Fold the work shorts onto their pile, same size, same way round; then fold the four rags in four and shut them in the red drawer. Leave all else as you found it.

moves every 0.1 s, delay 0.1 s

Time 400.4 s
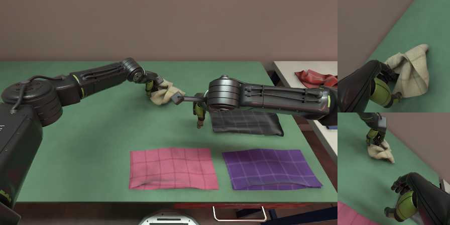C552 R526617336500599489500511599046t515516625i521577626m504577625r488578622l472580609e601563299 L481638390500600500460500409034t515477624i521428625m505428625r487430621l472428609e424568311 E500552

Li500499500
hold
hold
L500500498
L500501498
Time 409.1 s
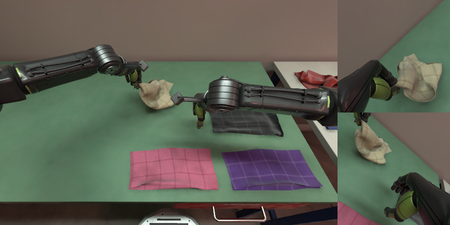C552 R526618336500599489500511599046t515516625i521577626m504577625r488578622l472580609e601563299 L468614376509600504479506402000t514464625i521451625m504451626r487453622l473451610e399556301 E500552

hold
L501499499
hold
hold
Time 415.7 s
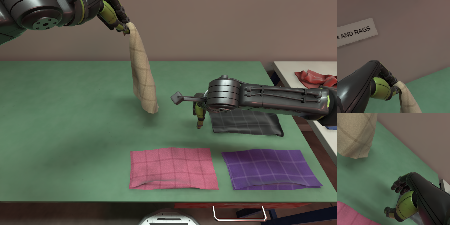C552 R526617336500599489500511599046t515516625i521577626m504577625r488578622l472580609e601563299 L472550363542582539501542409000t514464625i521450625m504451626r487453622l473451610e385541288 E500552

hold
hold
hold
hold
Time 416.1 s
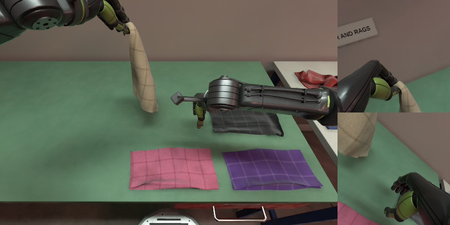C552 R526617336500599489500511599046t515516625i521577626m504577625r488578622l472580609e601563299 L472550363542582539501542409000t514464625i521450625m504451626r487453622l473451610e385541288 E500552

hold
hold
hold
hold
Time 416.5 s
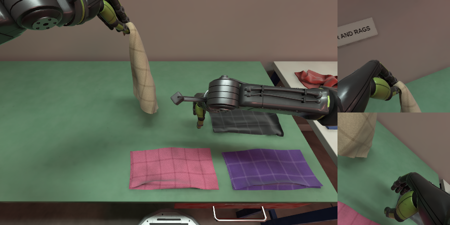C552 R526617336500599489500511599046t515516625i521577626m504577625r488578622l472580609e601563299 L472550363542582539501542409000t514464625i521450625m504451626r487453622l473451610e385541288 E500552

hold
hold
hold
hold
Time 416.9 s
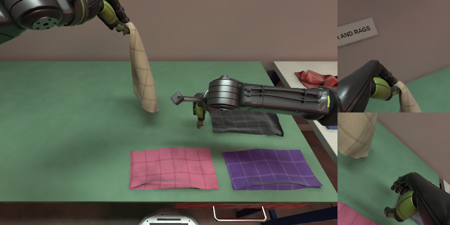C552 R526617336500599489500511599046t515516625i521577626m504577625r488578622l472580609e601563299 L472550363542582539501542409000t514464625i521450625m504451626r487453622l473451610e385541288 E500552

hold
hold
hold
hold
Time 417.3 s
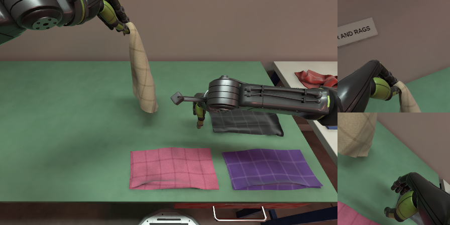C552 R526617336500599489500511599046t515516625i521577626m504577625r488578622l472580609e601563299 L472550363542582539501542409000t514464625i521450625m504451626r487453622l473451610e385541288 E500552

hold
hold
hold
hold
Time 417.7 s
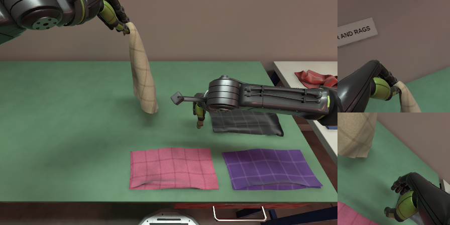C552 R526617336500599489500511599046t515516625i521577626m504577625r488578622l472580609e601563299 L472550363542582539501542409000t514464625i521450625m504451626r487453622l473451610e385541288 E500552

hold
hold
hold
hold
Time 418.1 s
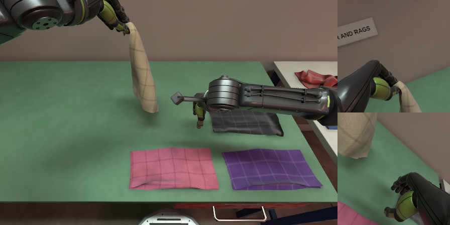C552 R526617336500599489500511599046t515516625i521577626m504577625r488578622l472580609e601563299 L472550363542582539501542409000t514464625i521450625m504451626r487453622l473451610e385541288 E500552

hold
hold
hold
hold
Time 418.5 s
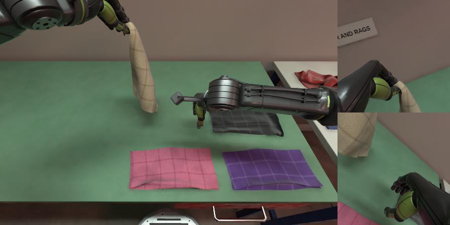C552 R526617336500599489500511599046t515516625i521577626m504577625r488578622l472580609e601563299 L472550363542582539501542409000t514464625i521450625m504451626r487453622l473451610e385541288 E500552

hold
hold
hold
hold
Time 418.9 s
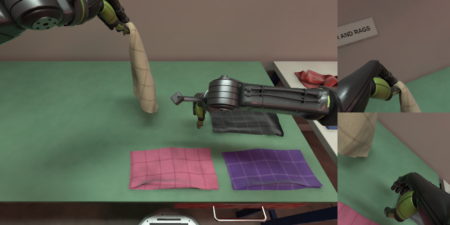C552 R526617336500599489500511599046t515516625i521577626m504577625r488578622l472580609e601563299 L472550363542582539501542409000t514464625i521450625m504451626r487453622l473451610e385541288 E500552

hold
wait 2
R501498500500500502500t500494500i500506500m500506500r500506500l500506500 L500498498500503501500
R502497501500499505500i500507500m500507500r500507500l501505500 L499498497500507501500
R504496502500499508500t500494500 L498497496501511500500
